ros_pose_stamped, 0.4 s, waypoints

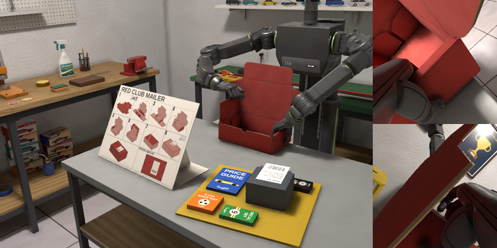R 516 -85 147, 2 53 -85, 4 84 53, 33, tips 14 6 93, 13 66 91, 5 37 63, -9 36 56, -18 33 50. L 523 140 24, 0 6 -100, 2 100 6, 3, tips 13 -35 101, 14 -51 104, 4 -52 102, -11 -50 101, -24 -52 92. Base. Camera 1792 798 645, -68 -64 -36, -67 74 -4
right_pose: {position: {x: 0.5161, y: -0.0848, z: 0.1466}, orientation: {x: 0.023, y: 0.960, z: 0.278, w: 0.006}}
right_gripper: {position: 0.0331}
right_thumb: {thumb_x: 0.0140, thumb_y: 0.0057, thumb_z: 0.0928}
right_index: {index_x: 0.0132, index_y: 0.0655, index_z: 0.0914}
right_middle: {middle_x: 0.0053, middle_y: 0.0374, middle_z: 0.0630}
right_ring: {ring_x: -0.0089, ring_y: 0.0357, ring_z: 0.0564}
right_little: {little_x: -0.0176, little_y: 0.0331, little_z: 0.0500}
left_pose: {position: {x: 0.5228, y: 0.1400, z: 0.0237}, orientation: {x: 0.012, y: 0.999, z: 0.032, w: 0.002}}
left_gripper: {position: 0.0033}
left_thumb: {thumb_x: 0.0131, thumb_y: -0.0355, thumb_z: 0.1009}
left_index: {index_x: 0.0139, index_y: -0.0512, index_z: 0.1035}
left_middle: {middle_x: 0.0039, middle_y: -0.0515, middle_z: 0.1022}
left_ring: {ring_x: -0.0106, ring_y: -0.0504, ring_z: 0.1012}
left_little: {little_x: -0.0236, little_y: -0.0523, little_z: 0.0920}
base: {forward: 0.0000, left: 0.0000, turn_left: 0.000}

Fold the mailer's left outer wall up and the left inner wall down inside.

right_pose: {position: {x: 0.5220, y: -0.0502, z: 0.1318}, orientation: {x: 0.023, y: 0.959, z: 0.281, w: 0.004}}
right_gripper: {position: 0.0231}
right_thumb: {thumb_x: 0.0129, thumb_y: 0.0161, thumb_z: 0.0894}
right_index: {index_x: 0.0130, index_y: 0.0656, index_z: 0.0914}
right_middle: {middle_x: 0.0054, middle_y: 0.0369, middle_z: 0.0628}
right_ring: {ring_x: -0.0089, ring_y: 0.0340, ring_z: 0.0553}
right_little: {little_x: -0.0181, little_y: 0.0324, little_z: 0.0506}
left_pose: {position: {x: 0.5220, y: 0.1400, z: 0.0147}, orientation: {x: 0.013, y: 0.999, z: 0.037, w: -0.001}}
left_gripper: {position: 0.0000}
left_thumb: {thumb_x: 0.0184, thumb_y: -0.0639, thumb_z: 0.0826}
left_index: {index_x: 0.0164, index_y: -0.0325, index_z: 0.0956}
left_middle: {middle_x: 0.0042, middle_y: -0.0471, middle_z: 0.1010}
left_ring: {ring_x: -0.0103, ring_y: -0.0479, ring_z: 0.1006}
left_little: {little_x: -0.0227, little_y: -0.0518, little_z: 0.0919}
base: {forward: -0.0001, left: -0.0001, turn_left: 0.000}
